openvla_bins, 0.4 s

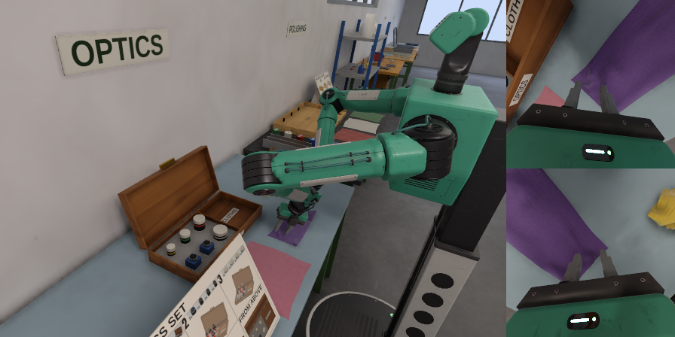R 205 165 1374, -37 73 58, -49 -68 54, 36. L 116 244 1222, -36 73 58, 93 29 21, 36. Base. Camera 829, 6 -87 -48

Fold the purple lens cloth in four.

137 99 119 110 152 111 84 129 106 106 117 130 95 83 128 128 128
